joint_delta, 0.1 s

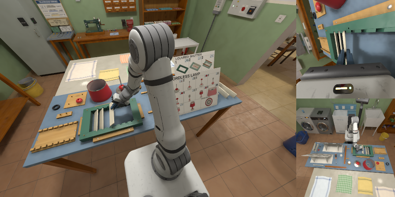R joints -10 23 129 78 44 126, 468 231 86, 8 71 -70, -1 -70 -71, 6. Torso joints 487. Base. Camera -2 125 656, 63 -21 -75, -32 -95 0

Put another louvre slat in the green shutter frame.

R485514501529482480494
